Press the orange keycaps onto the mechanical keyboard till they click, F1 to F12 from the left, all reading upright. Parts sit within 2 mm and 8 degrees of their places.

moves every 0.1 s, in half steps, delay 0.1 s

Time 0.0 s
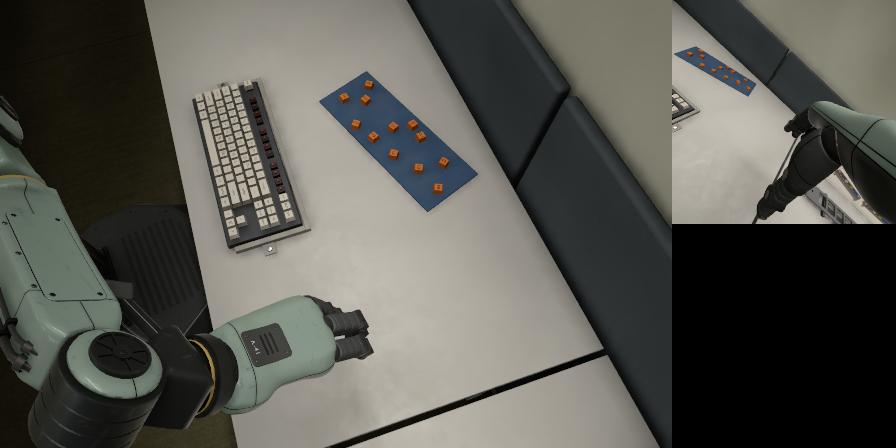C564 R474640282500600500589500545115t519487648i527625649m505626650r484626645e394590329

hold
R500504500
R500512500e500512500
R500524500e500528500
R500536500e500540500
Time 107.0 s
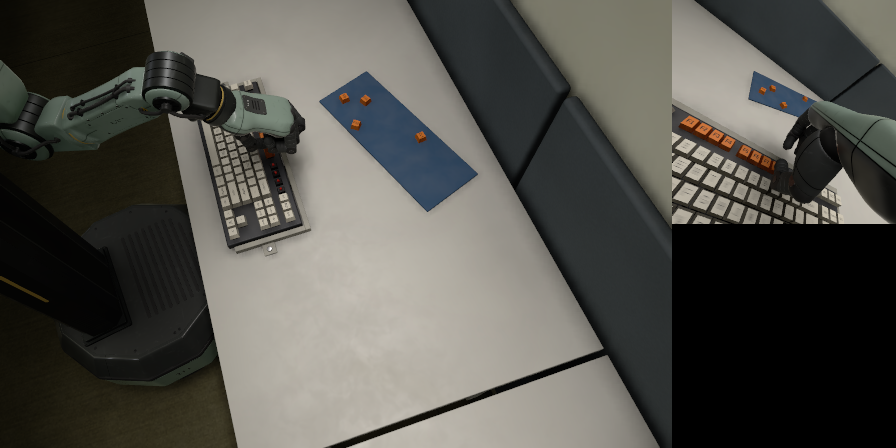C564 R455689391500600500598500522008t522536632i524575630m508552589r487549580e348667389

R558486556500494500500
R573492571500490500500
R581498581502488500500
R583506583502490500500
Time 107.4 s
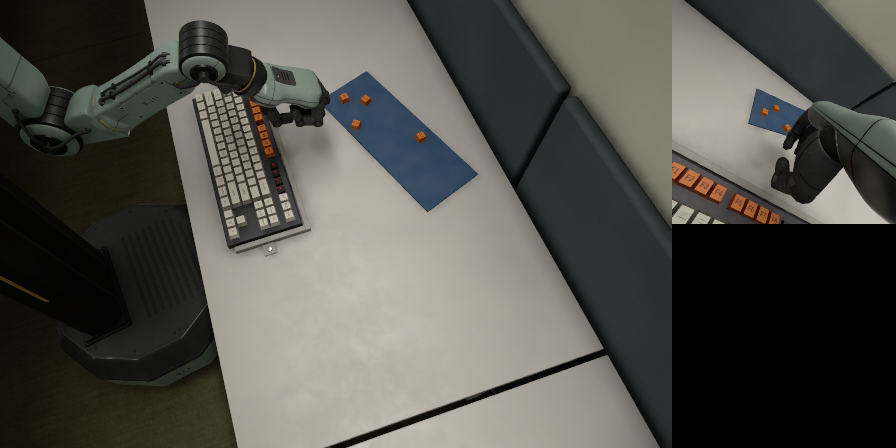C564 R469687404500600499596501528006t522538629i524575630m508552589r487549580e361666390

R575514575502490498500
R562522562500492498500
R542532543500494498500
R525538525
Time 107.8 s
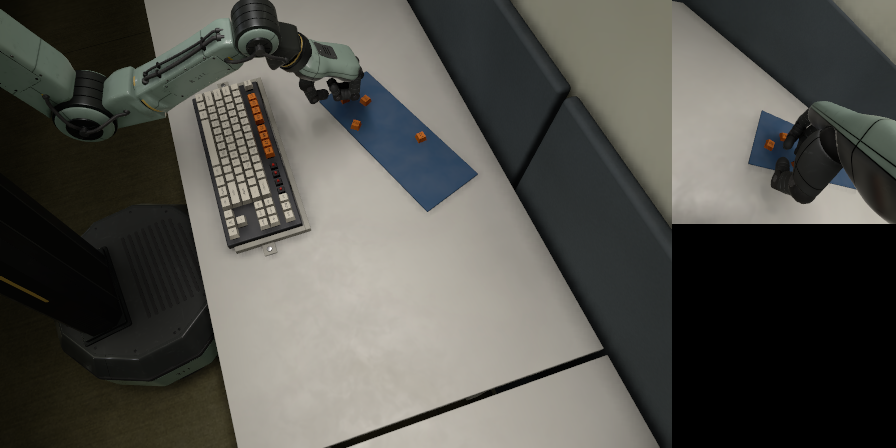C564 R484690419499600499594501534006t522538629i524575630m508552589r487549580e376661394

R510526510
R502508502
R498500500502500498500
hold
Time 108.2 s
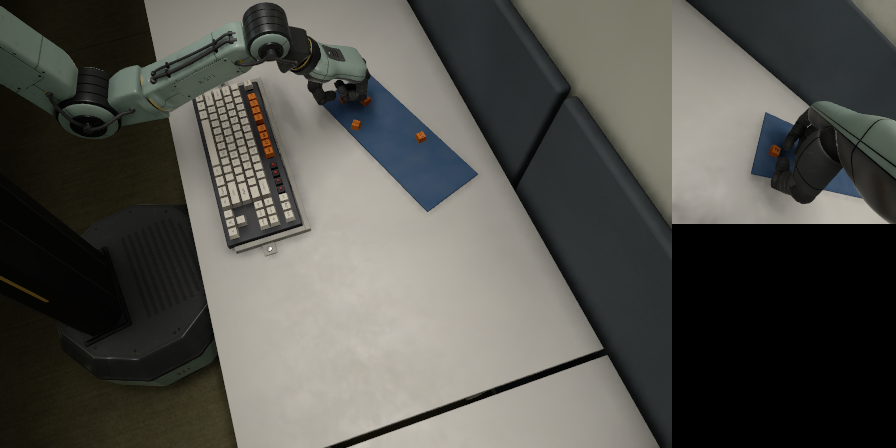C564 R486695422500600499594501535006t522538629i524575630m508552589r487549580e378661395

R502502500
R510510510
R515520517
R513522516
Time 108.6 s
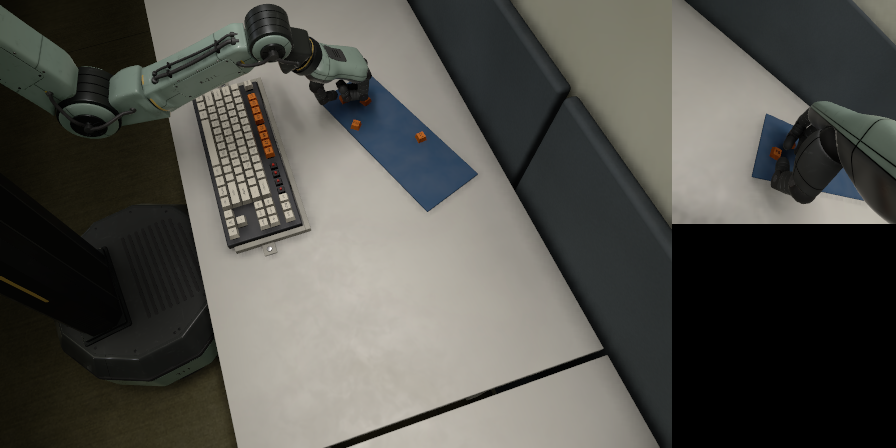C564 R487696423500600500594500535006t522538629i524575630m508552589r487549580e378661395

R506518508t500501499i500498500
R502512502t500504499i501495500
hold
R500502498t500503500i501495500
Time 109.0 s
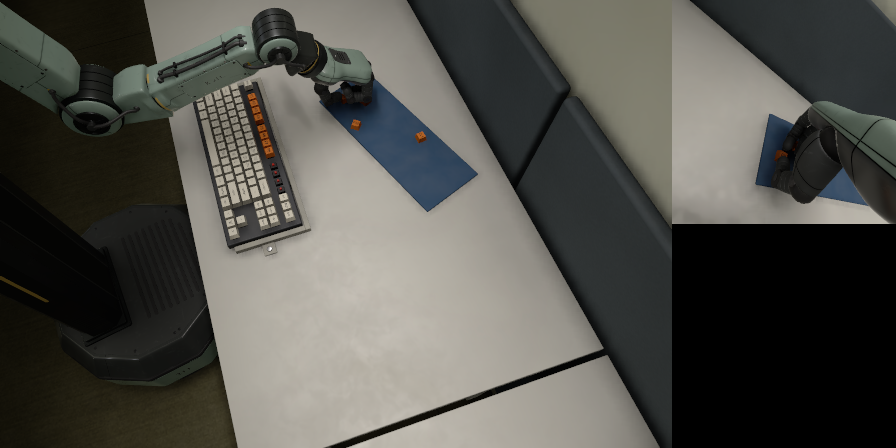C564 R489700425500600500594500535002t522540628i524572631m508552589r487549580e379660396

Rt500502500i500498500
Rt500500499i500498499r500500499
Rt500502498i500497498m500500497r500500496
R500498500m500499496
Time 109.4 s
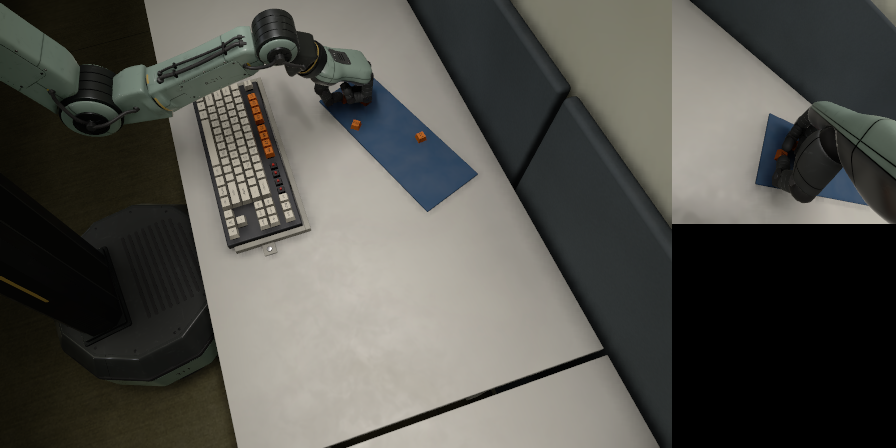C564 R489700425500600500594500535001t522541628i524570631m508552589r487549579e379660396

R498474500t501504499i501496499r500500496
R496452498m500500496r500500497
R488448486500502500500t500504499m500500496r500500497
R477456471500504500500i500496498m500500496r500500497
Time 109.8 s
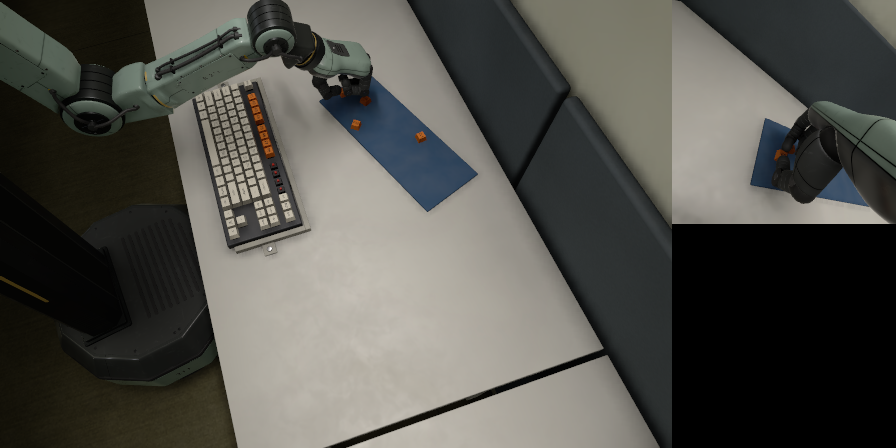C564 R488693424500600500594500535001t523541629i525570631m508552584r487549574e380660396

R460468449500506500500m500500496r500501497
R444478430500508502500
R431490416500510502500
R423498407500510502500m500501498r499501498
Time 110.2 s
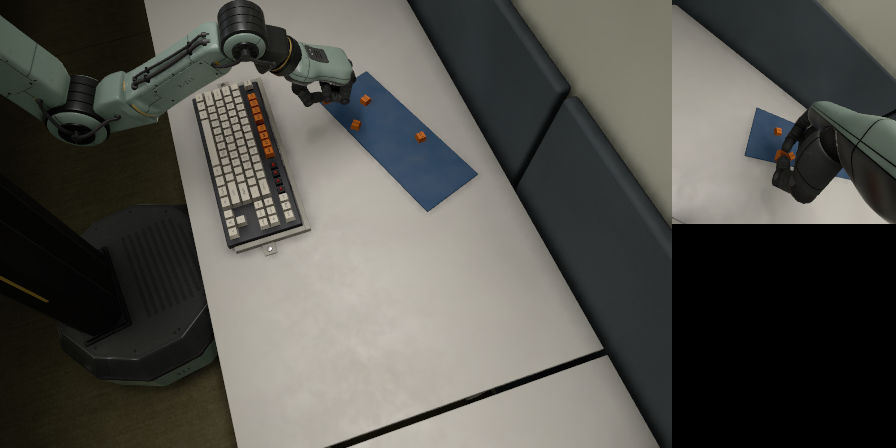C564 R478686412501600500595499530001t522541629i524569631m508552579r487550571e373663393

R421506403498510502500
R423510407498510502500
R433514418500510502500
R446516432500508502500
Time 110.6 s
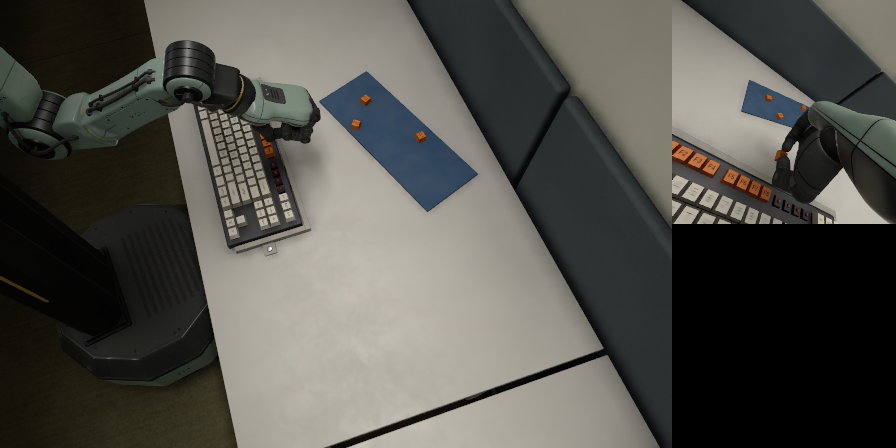C564 R461687391501600501597499522001t522541629i524569631m508553578r486550569e357666388

R462520453498506502500
R477520473
R490514486498502502500
hold
